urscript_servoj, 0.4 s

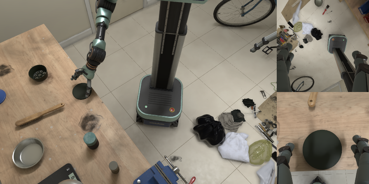R joints -18 28 98 -8 -58 150, 413 -489 933, 41 -46 -79, -69 -72 6, 126, tips 0 -73 145, 12 72 147, -12 72 147. L joints -7 141 118 -45 62 -71, 411 361 1364, 0 0 -100, 0 -100 0, 126, tips 0 75 145, 12 -74 147, -12 -74 147. Torso joints 935. Camera 1001 -66 1948, -51 -7 -86, -14 99 0
servoj([-0.3157, 0.4825, 1.7060, -0.1448, -1.0147, 2.6175]) # right
rq_move(0) # right
set_thumb([0.000, -0.073, 0.145]) # right
set_index([0.012, 0.072, 0.147]) # right
set_middle([-0.012, 0.072, 0.147]) # right
servoj([-0.1247, 2.4691, 2.0598, -0.7784, 1.0767, -1.2319]) # left
rq_move(0) # left
set_thumb([0.000, 0.075, 0.145]) # left
set_index([0.012, -0.074, 0.147]) # left
set_middle([-0.012, -0.074, 0.147]) # left
set_torso([0.935])

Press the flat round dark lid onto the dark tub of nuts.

servoj([-0.2739, 0.4297, 1.5804, -0.1868, -0.9255, 2.6060]) # right
set_index([0.012, 0.072, 0.146]) # right
servoj([-0.1240, 2.4680, 2.0603, -0.7795, 1.0775, -1.2311]) # left
